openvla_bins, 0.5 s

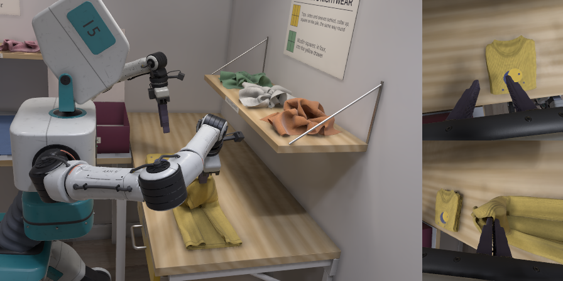R -26 118 1288, -13 59 80, 17 80 -57, 3. L -181 -54 1607, 7 91 40, 26 37 -89, 60. Base. Camera 1504, 9 -93 -36

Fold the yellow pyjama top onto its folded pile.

138 150 96 156 126 136 6 128 128 128 128 128 128 120 128 128 128
